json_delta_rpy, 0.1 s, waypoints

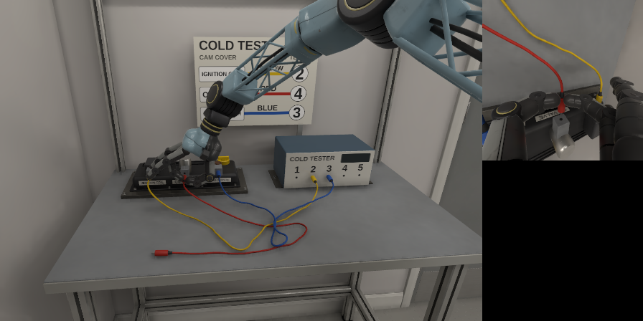R 968 69 71, 21 42 -88, 39 79 47, 4, tips 0 -16 157, 30 95 176, 0 11 159, -30 95 176. Camera 162 384 498, 77 -50 -39, -54 -84 1

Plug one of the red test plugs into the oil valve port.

{"arm": {"position": {"x": 14.5, "y": -6.6, "z": 0.0}, "rotation": {"roll": -0.1, "pitch": -0.3, "yaw": 0.2}, "grip": 0.00, "thumb": {"thumb_x": 0.0, "thumb_y": 16.2, "thumb_z": -9.7}, "index": {"index_x": 0.0, "index_y": -0.3, "index_z": 0.1}, "middle": {"middle_x": 0.0, "middle_y": -25.6, "middle_z": -18.7}, "ring": {"ring_x": 0.0, "ring_y": 0.1, "ring_z": -0.2}}}
